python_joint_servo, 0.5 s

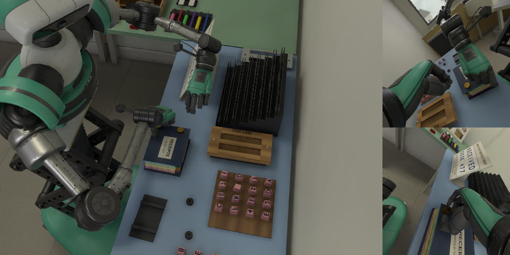R joints 63 34 -89 122 -127 52 -169, 301 72 62, -1 1 -100, 19 98 1, 15, tips 17 26 106, 17 68 108, 6 43 74, -10 40 66, -22 39 59. L joints 43 49 -40 107 106 -73 -56, 413 91 169, -6 -28 -96, 7 96 -28, 0, tips 15 -45 123, 23 -50 125, 6 -51 124, -10 -40 62, -21 -40 56. Torso joints 273. Base. Camera 562 -761 1184, -11 60 -79, 98 18 0
right.servo_j([1.104, 0.601, -1.553, 2.123, -2.225, 0.908, -2.955])
right.gripper.move(0.015)
right.move_thumb(0.017, 0.026, 0.106)
right.move_index(0.017, 0.068, 0.108)
right.move_middle(0.006, 0.043, 0.074)
right.move_ring(-0.010, 0.040, 0.066)
right.move_little(-0.022, 0.039, 0.059)
left.servo_j([0.751, 0.857, -0.696, 1.862, 1.843, -1.273, -0.970])
left.gripper.move(0.000)
left.move_thumb(0.015, -0.045, 0.123)
left.move_index(0.023, -0.050, 0.125)
left.move_middle(0.006, -0.051, 0.124)
left.move_ring(-0.010, -0.040, 0.062)
left.move_little(-0.021, -0.040, 0.056)
torso.move(0.273)
base.move(0.000, 0.000, 0.000)

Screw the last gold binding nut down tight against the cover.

right.move_thumb(0.017, 0.025, 0.106)
right.move_middle(0.006, 0.043, 0.075)
right.move_little(-0.021, 0.039, 0.059)
left.servo_j([0.801, 0.566, -0.875, 1.649, 1.785, -1.317, -1.206])
left.move_thumb(0.015, -0.044, 0.123)
left.move_index(0.023, -0.049, 0.125)
left.move_middle(0.006, -0.051, 0.125)
left.move_ring(-0.010, -0.041, 0.059)
left.move_little(-0.021, -0.040, 0.054)
